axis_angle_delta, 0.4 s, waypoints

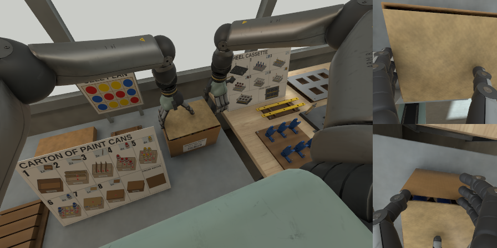R 550 -318 170, -1 1 -100, -98 -22 1, 81, tips 0 -51 145, 23 48 146, 0 48 147, -23 48 146. L 528 -124 177, -2 -11 -99, -1 -99 11, 126, tips 0 75 145, 23 -74 147, 0 -73 147, -23 -73 147. Base. Camera 125 -26 662, 57 -21 -79, -34 -94 0

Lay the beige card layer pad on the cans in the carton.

right position: -0.1 -0.8 -0.4; rotation: -0.35 0.91 -0.23 1.0; gripper: 7.9; thumb: 0.0 0.3 0.0; index: 0.0 0.0 0.0; middle: 0.0 0.0 0.0; ring: 0.0 0.0 0.0
left position: 0.0 0.5 -0.2; rotation: -0.90 0.42 -0.14 0.4; thumb: 0.0 0.0 0.0; index: 0.0 0.5 0.1; middle: 0.0 0.2 0.0; ring: 0.0 -0.1 -0.1
base: 0.0 0.0 0.0
